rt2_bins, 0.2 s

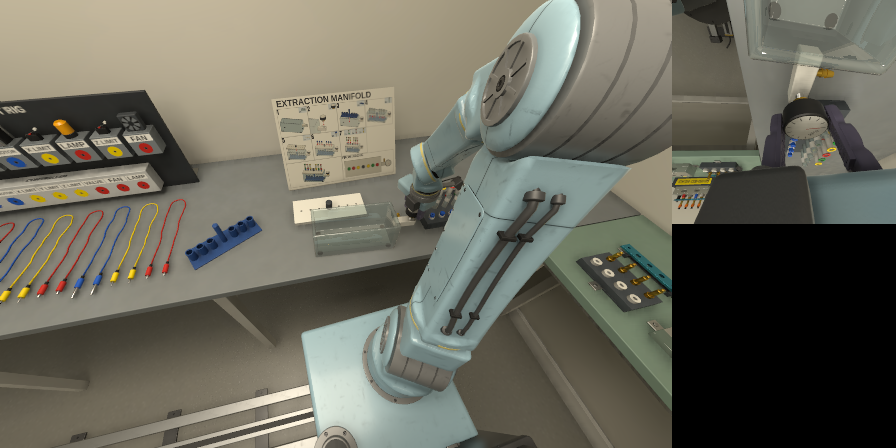R 358 -164 117, 4 -16 -99, 97 23 0, 41. Base. Head -15 52. Camera 13 165 608, 60 -16 -79, -26 -97 0

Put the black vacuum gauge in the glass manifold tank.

0 128 128 124 128 128 128 127 128 128 128 128 128
